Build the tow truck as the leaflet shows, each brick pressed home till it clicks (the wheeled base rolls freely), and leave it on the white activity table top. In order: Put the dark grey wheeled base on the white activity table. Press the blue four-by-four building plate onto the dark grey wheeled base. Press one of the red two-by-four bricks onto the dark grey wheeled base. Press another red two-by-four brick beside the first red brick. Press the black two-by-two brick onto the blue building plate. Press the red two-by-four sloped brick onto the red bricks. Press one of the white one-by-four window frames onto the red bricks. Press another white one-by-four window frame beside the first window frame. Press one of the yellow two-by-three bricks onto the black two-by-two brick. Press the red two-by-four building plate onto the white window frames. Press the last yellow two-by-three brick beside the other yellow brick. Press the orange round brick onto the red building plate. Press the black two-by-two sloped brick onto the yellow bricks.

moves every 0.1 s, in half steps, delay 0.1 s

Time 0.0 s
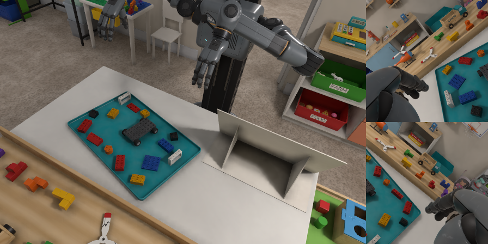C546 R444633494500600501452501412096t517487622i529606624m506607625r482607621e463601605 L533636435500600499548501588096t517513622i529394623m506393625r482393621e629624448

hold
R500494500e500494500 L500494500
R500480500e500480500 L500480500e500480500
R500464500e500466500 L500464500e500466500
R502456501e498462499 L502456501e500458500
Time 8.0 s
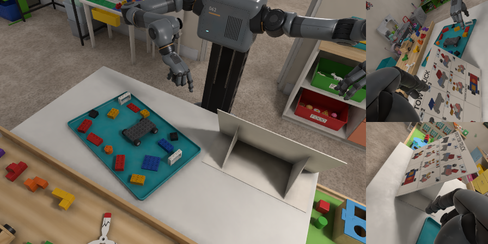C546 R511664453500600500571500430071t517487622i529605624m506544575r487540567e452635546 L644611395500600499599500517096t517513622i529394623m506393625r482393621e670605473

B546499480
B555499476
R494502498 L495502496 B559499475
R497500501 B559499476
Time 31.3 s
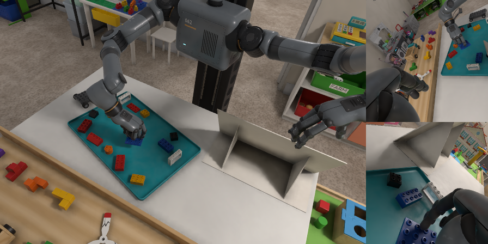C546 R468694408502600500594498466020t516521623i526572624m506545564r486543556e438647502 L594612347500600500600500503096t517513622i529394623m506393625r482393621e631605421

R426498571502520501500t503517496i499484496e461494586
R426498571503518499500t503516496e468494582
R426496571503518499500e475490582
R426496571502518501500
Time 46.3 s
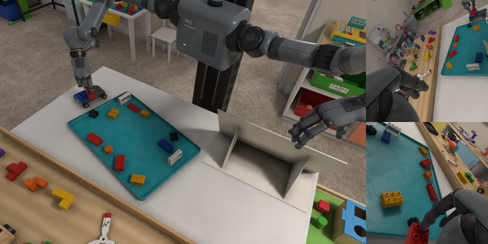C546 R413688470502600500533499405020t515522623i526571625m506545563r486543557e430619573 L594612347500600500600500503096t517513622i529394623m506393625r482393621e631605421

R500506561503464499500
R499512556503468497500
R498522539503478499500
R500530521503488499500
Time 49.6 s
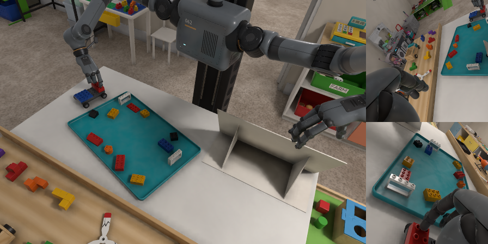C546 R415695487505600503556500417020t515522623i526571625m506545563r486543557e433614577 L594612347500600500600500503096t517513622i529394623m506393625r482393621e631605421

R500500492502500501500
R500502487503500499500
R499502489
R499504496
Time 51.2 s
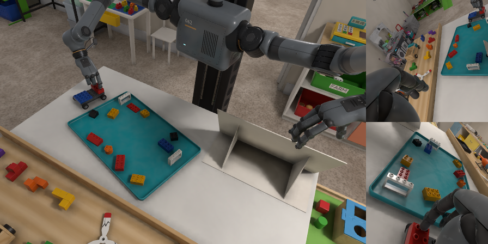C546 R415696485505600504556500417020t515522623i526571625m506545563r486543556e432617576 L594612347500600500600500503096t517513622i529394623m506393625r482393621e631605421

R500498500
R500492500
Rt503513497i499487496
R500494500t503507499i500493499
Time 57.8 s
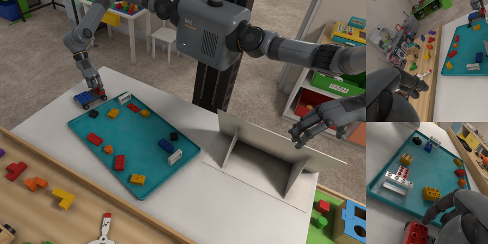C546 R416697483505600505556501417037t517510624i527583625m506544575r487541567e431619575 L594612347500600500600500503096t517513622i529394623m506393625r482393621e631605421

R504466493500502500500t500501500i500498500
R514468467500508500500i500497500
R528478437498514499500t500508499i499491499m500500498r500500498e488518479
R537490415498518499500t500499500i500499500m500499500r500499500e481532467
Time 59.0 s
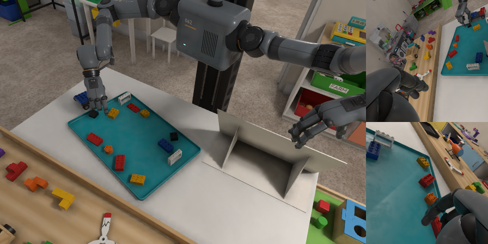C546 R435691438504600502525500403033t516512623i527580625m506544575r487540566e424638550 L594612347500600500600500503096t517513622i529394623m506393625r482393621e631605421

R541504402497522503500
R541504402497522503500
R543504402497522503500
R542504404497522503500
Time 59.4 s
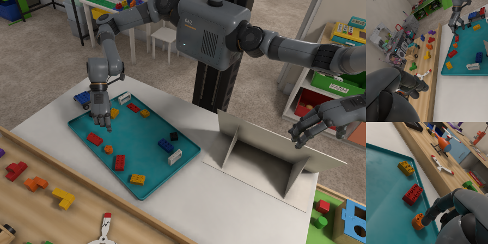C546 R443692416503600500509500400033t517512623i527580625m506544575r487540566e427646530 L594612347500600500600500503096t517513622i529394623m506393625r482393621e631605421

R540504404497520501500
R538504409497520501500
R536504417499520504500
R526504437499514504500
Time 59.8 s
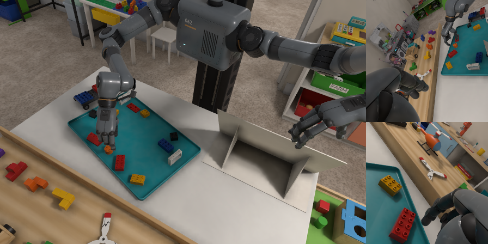C546 R452692395502600499493499400033t517512623i527580625m506544575r487540566e435650509 L594612347500600500600500503096t517513622i529394623m506393625r482393621e631605421

R517504459499510502500
R506504481
hold
hold
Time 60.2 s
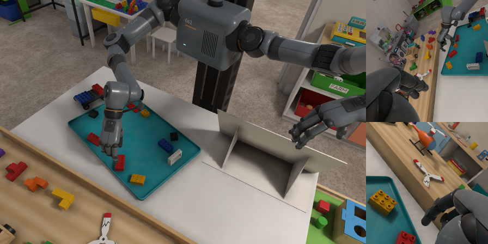C546 R457693385500600499485499401034t517512623i527580625m506544575r487540566e441650499 L595612347500600500600500503096t517513622i529394623m506393625r482393621e631605421

R499500502
R500502500
R502518501500496500500e499500504
R503534503500494500500
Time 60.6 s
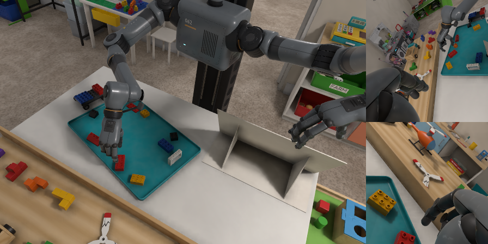C546 R457693385500600498485498401034t517512623i527580625m506544575r487540566e441651499 L594612347500600500600500503096t517513622i529394623m506393625r482393621e631605421

R501540503
R501540503498498499500
R502532501
R500522500
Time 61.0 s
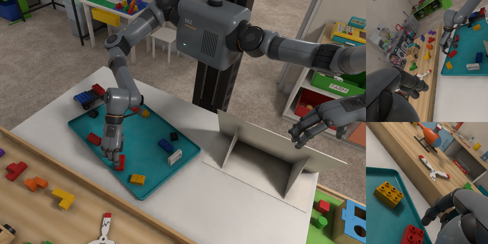C546 R457701386500600498488498401034t517512623i527580625m506544575r487540566e442653500 L594612347500600500600500503096t517513622i529394623m506393625r482393621e631604421

R499512502
hold
R500500500
Rt500503500i500497500
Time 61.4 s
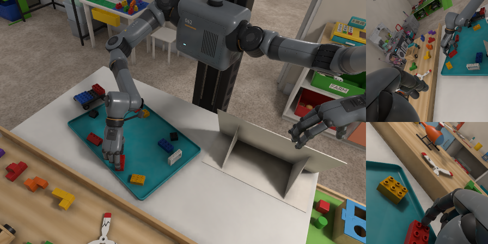C546 R457704386500600498488498401034t517512623i527580625m506544575r487540566e443654500 L594612347500600500600500503096t517513622i529394623m506393625r482393621e631604421

Rt500509500i499492500
Rt500512500i499488500
Rt501504500i500496500
Rt501504499i500497499m500500498r500500498
Rt501503499i500498499m500500497r500500497
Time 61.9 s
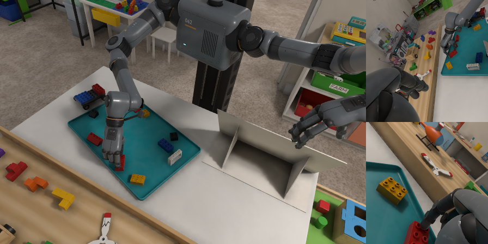C546 R457704386500600497488497401023t516519624i526573625m506544575r487540566e443654500 L594612347500600500600500503096t517513622i529394623m506393625r482393621e631604421

Rt501505499i500496499
R500500500i500495499m500500497r500500497
R500498500t501507499i500494499m500500497
R500496500i500493499m500500497r500500497
Rt501507499i500493499m500500497r500501498
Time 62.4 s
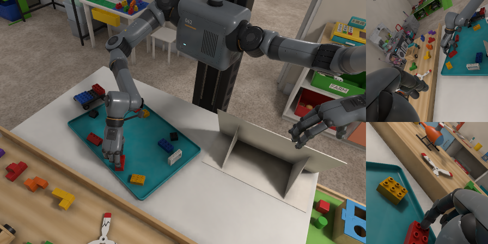C546 R457704386500600498488498401022t517520623i526573624m506544570r487540562e443654500 L594612347500600500600500503096t517513622i529394623m506393625r482393621e631604421

R498496499t501508499i500493499r500501498
Rt501509499i499492498m500500498r500501498
R500494500t501508499m500500498r500501498
R501492503t501502500i500497500m500500497r500501498
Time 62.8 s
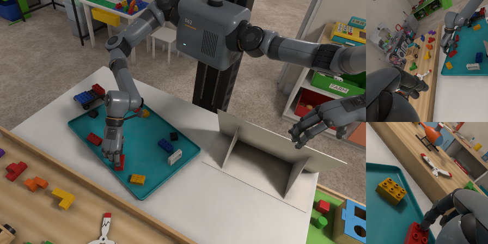C546 R457703385500600498488498401020t517521623i526572624m506544567r487541560e443654500 L594612347500600500600500503096t517513622i529394623m506393625r482393621e631604421

R499484502r500501498
R500476500m500501498
R501464498i500498499
R500456500r500500499
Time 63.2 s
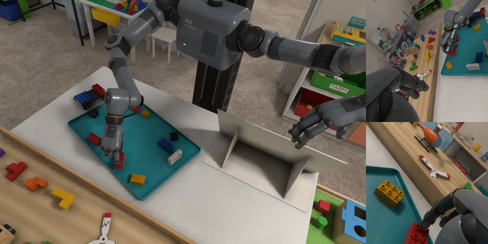C546 R457700386500600498488498401021t517521623i526572625m506544564r486543557e442653500 L594612347500600500600500503096t517513622i529394623m506393625r482393621e631604421

R500462500
R500476500
R500486500
hold
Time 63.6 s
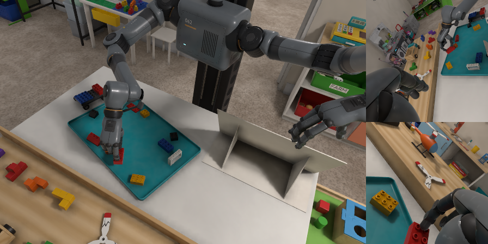C546 R457692386500600498488498401021t517521623i526572624m506545564r486543557e441650500 L594612347500600500600500503096t517513622i529394623m506393625r482393621e631604421

hold
hold
R493498517500496500500
R482496536500492500500e473494534
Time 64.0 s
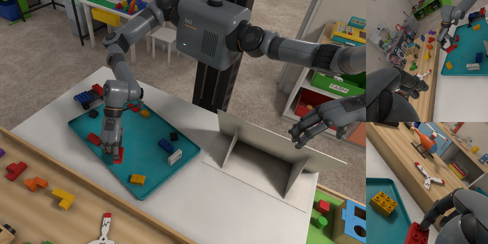C546 R457691386500600498489498401021t517521623i526572624m506545564r486543557e441650500 L594612347500600500600500503096t517513622i529394623m506393625r482393621e631604421

R469494560500486500500t501504500i500497500
R460492576503482499500
R455490585503480499500t501506499i500495499
R454490588503480499500t500508498i499492498
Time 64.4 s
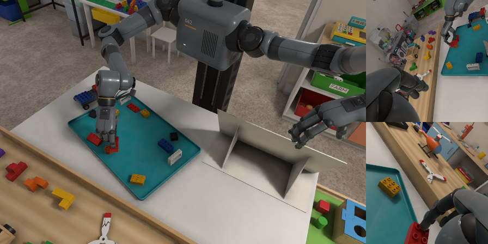C546 R450690400500600498500498400021t517521623i526572625m506545564r486543557e433649511 L594612347500600500600500503096t517513622i529394623m506393625r482393621e631605421

R455490591503480499500t500510498i499490498
R455490591503478499500t501512497i499488497
R453490592503478499500t502514497i499487497
R453490590503480497500
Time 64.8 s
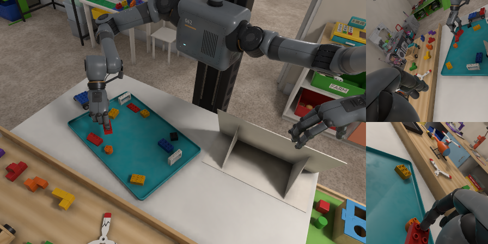C546 R440688419501600499515499401020t515522623i526572624m506545564r486543557e426645531 L594612347500600500600500503096t517513622i529394623m506393625r482393621e631605421

R453490590503480497500e490458581
R453490590503478499500e495454578
R453490590503478499500
R453492590503478499500
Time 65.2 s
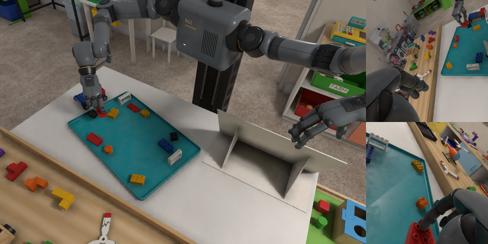C546 R430686439502600500531499405020t515522623i526572624m506545564r486543557e424636549 L594612347500600500600500503096t517513622i529394623m506393625r482393621e631605421

R451496590503480499500
R451498592503480499500
R453500592503478499500
R453504590504478499500
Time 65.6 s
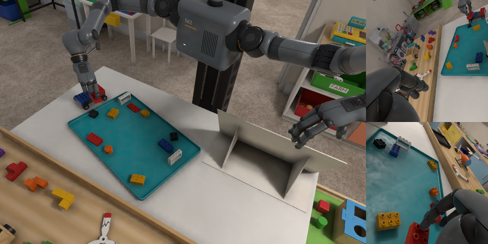C546 R420685459502600501545500411020t515522623i526572624m506545564r486543557e426628563 L594612347500600500600500503096t517513622i529394623m506393625r482393621e631605421

R456508583504480499500
R461512574503482499500
R475520549
R489526522503496499500e499502502
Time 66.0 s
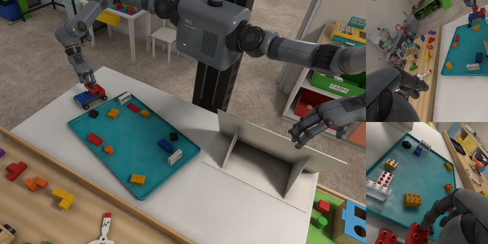C546 R411687476502600503557501418020t515522623i526572624m506545564r486543556e429622571 L594612347500600500600500503096t517513622i529394623m506393625r482393621e631605421

R496518507e499500496
Re499500497
R500500500
hold
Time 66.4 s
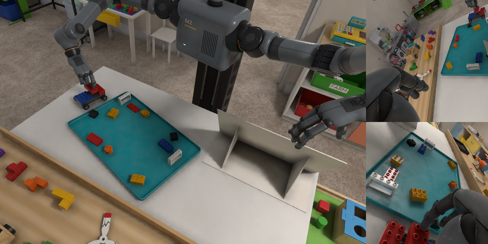C546 R410690478503600504558501418020t515522623i526572624m506545564r486543556e429622571 L594612347500600500600500503096t517513622i529394623m506393625r482393621e631605421

hold
R500504500501502498500
R500510500501506496500
R502516501
R502518501
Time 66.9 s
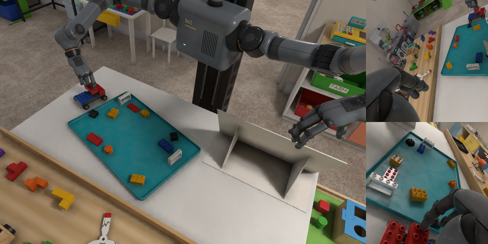C546 R410691478504600504556501417020t515522623i526572624m506545564r486543556e429622571 L594612347500600500600500503096t517513622i529394623m506393625r482393621e631605421

R502514501
R501508503
R501504503
R501502503
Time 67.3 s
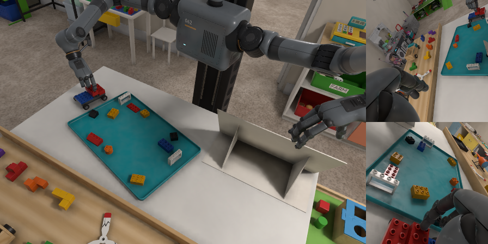C546 R411694478505600504556501417020t515522623i526572624m506545564r486543557e429624571 L594612347500600500600500503096t517513622i529394623m506393625r482393621e631605421

R502504501
R502504501
R502506501
R499506502
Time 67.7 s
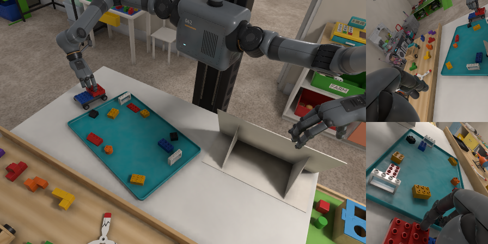C546 R411695478505600504556501417020t515522623i526572624m506545564r486543557e429624571 L594612347500600500600500503096t517513622i529394623m506393625r482393621e631605421

hold
R500504500
R498504499
R497502501
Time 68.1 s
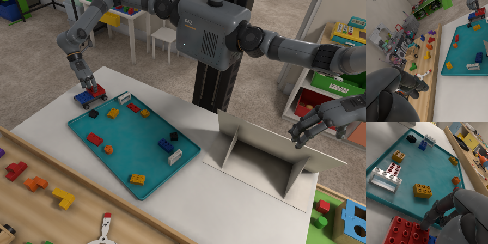C546 R411696478505600504556501417020t515522623i526572624m506545564r486543556e429624571 L594612347500600500600500503096t517513622i529394623m506393625r482393621e631605421

hold
hold
R499504502
hold
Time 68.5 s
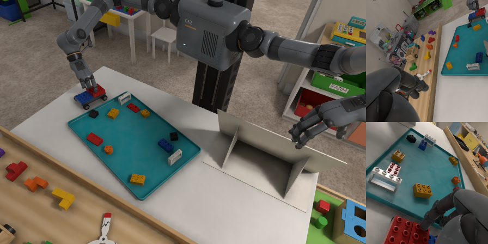C546 R411696478505600504556501417020t515522623i526572624m506545564r486543557e429624571 L594612347500600500600500503096t517513622i529394623m506393625r482393621e631605421

R500504500502500501500
hold
hold
hold
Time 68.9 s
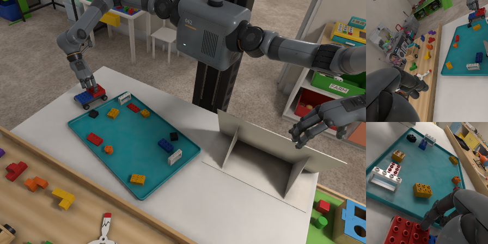C546 R411696478505600505556501417020t515522623i526572624m506545564r486543556e429624571 L595612347500600500600500503096t517513622i529394623m506393625r482393621e631605421

hold
R499510502
R499514502
R499518502
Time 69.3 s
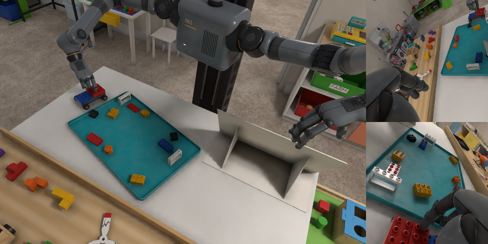C546 R411696478504600505556501417020t515522623i526572624m506545564r486543556e429625571 L595612347500600500600500503096t517513622i529394623m506393625r482393621e631605421

R499522502
R499526502
R499530502
R501534503504500499500
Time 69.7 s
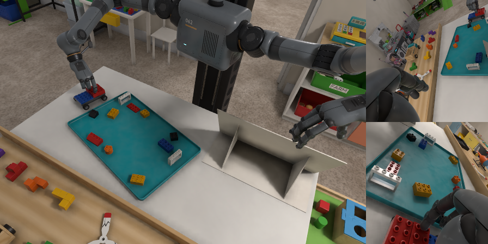C546 R411697478504600504555501417020t515522623i526572624m506545564r486543556e429625571 L595612347500600500600500503096t517513622i529394623m506393625r482393621e631605421

R501532503506500502500
R501532504509500505500
R501532504510500507500
R498532508504500501500
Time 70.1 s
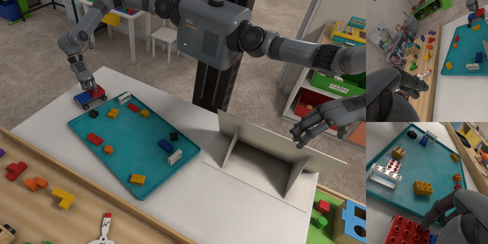C546 R411697477502600507555505417021t515520623i526570623m506545564r486543556e429626570 L595612347500600500600500503096t517513622i529394623m506393625r482393621e631605421

R495532511498500493500
R495532511493498489500
R497532510493498489500
R500532506500500494500
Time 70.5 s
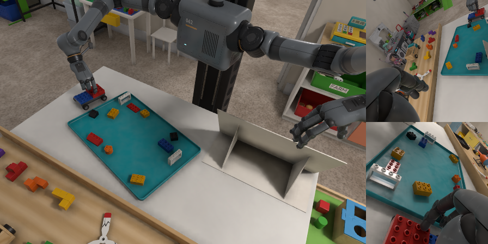C546 R411697478504600503555501417021t515521623i526571624m506545564r486543556e429626571 L595612347500600500600500503096t517513622i529394623m506393625r482393621e631605421

R503532503504500499500
R501532503504500501500
hold
hold
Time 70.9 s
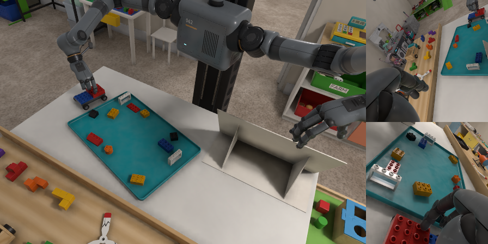C546 R411697478504600504555501417021t515521623i526571624m506545564r486543556e429626571 L595612347500600500600500503096t517513622i529394623m506393625r482393621e631605421

R501524504
R499516502
R498508499
R498502499t503514498
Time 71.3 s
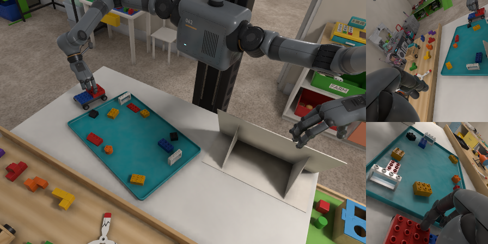C546 R411697478504600504555501417021t515521623i526571624m506545564r486543556e429626571 L595612347500600500600500503096t517513622i529394623m506393625r482393621e631605421

R500500500t503508499i500493499m500499502r500499502
Rt502497500i500503500m500500506r500499505
Rt502489501i501510501m500498508r500497507
Rt502488501i501511501m500500509r500498507
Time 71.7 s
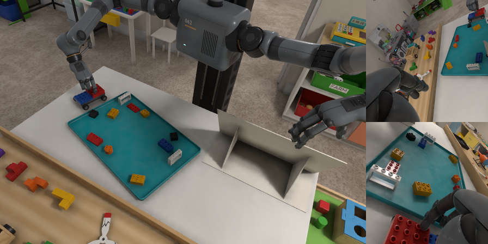C546 R411697478505600505555501417020t515522623i526572624m506544566r487542558e429626571 L594612347500600500600500503096t517513622i529394623m506393625r482393621e630605421

Rt502487501i501511501r500499505
Rt501494500i500504500r500500504
Rt500499500i500500499m500500501
hold
